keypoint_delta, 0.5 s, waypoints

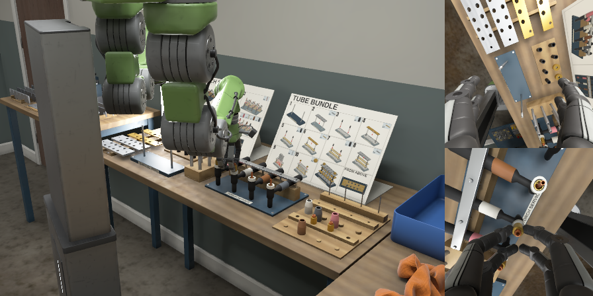R 19 577 1355, 0 100 0, -31 0 -95, 13, tips 18 -15 147, 18 13 146, -18 7 144, -18 -9 144. L -257 460 1661, 0 100 0, 92 0 40, 126, tips 18 74 147, 18 -74 147, -18 -74 147, -18 74 147. Base. Camera 1529, 0 35 93, 100 0 0

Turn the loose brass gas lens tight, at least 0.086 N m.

R503500505501500484498500515t500510496i500487495m500493496r500506497 L500500500 B500500500
